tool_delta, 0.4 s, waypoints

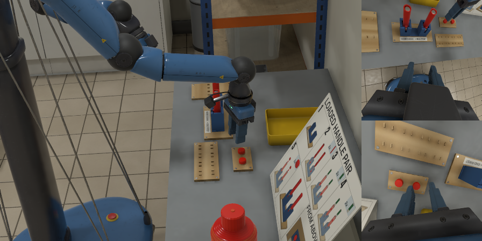R 84 1004 1451, -8 99 9, -39 -11 92, 34. L -137 895 1659, 48 82 -31, -29 -19 -94, 36. Base. Camera 1075, -4 54 84, 100 8 0

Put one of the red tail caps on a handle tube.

R493488511513496475500 L500500500 B500500499
